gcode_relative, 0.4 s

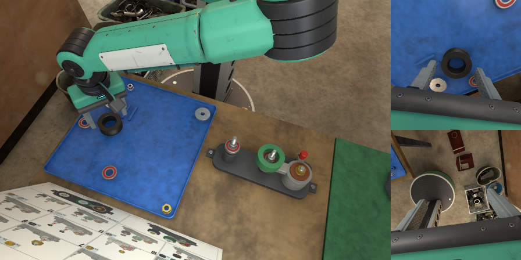R 398 -381 1161, 0 0 -100, 0 -100 0, 110. L 557 -32 890, 0 -1 -100, 84 -54 0, 71. Camera 822 317 1472, -48 -20 -85, -45 89 4

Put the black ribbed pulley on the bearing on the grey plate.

T1 G91 G1 X0.0 Y0.1 Z0.0
T2 G91 G1 X0.7 Y0.8 Z-2.9
